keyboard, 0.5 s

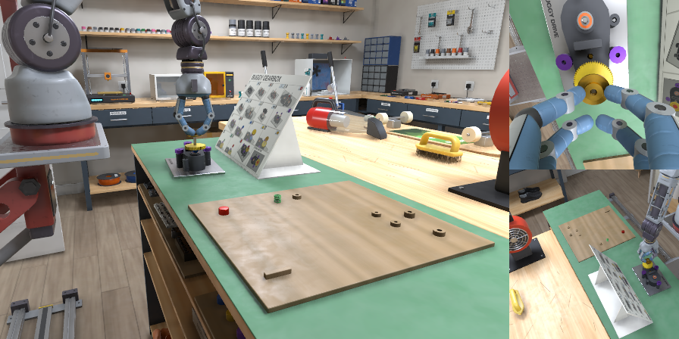R -161 167 991, 1 100 -4, 97 0 23, 20, tips 18 -17 147, 18 19 147, -18 9 144, -18 -9 144. Base. Camera 289, 0 27 96, 100 0 0

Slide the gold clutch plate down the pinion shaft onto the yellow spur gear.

> f27 x14
